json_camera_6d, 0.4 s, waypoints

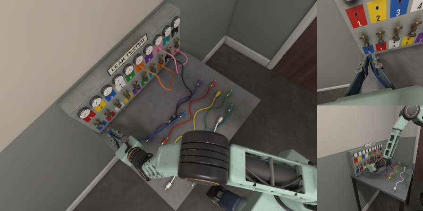R -206 132 888, -62 -31 72, 63 -74 22, 13. Base. Camera 938, -10 -36 -93
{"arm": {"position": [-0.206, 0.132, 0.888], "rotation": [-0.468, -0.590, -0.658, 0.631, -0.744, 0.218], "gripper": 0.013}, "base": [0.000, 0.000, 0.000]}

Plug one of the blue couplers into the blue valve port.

{"arm": {"position": [-0.236, 0.121, 0.912], "rotation": [-0.467, -0.612, -0.638, 0.657, -0.723, 0.213], "gripper": 0.000}, "base": [0.000, 0.000, 0.000]}
